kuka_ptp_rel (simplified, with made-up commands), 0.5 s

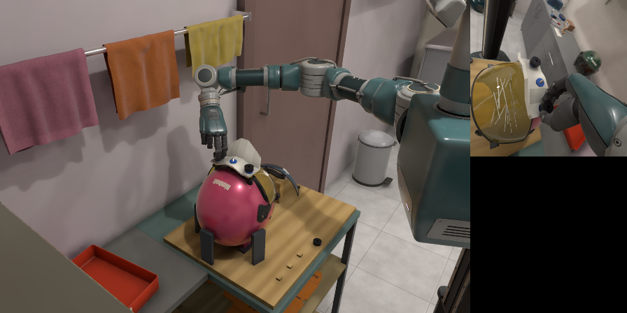R joints 83 54 -86 60 123 -97 -106, 546 -323 1084, 2 1 -100, -41 91 0, 19, tips 15 31 123, 23 64 125, 6 66 125, -10 43 56, -22 42 51. Torso joints 823. Base. Camera 308 642 1639, 17 -85 -50, -98 -19 0

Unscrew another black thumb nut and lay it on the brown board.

PTP_REL {A1 6.96, A2 -10.95, A3 -13.54, A4 -6.36, A5 -9.27, A6 -15.36, A7 -42.10}
GRIP(3.9)
SET_thumb({thumb_x 0.3, thumb_y -4.5, thumb_z 1.9})
SET_index({index_x 0.3, index_y -0.1, index_z 0.3})
SET_middle({middle_x 0.4, middle_y 0.1, middle_z 0.3})
SET_torso({t1 -4.8})
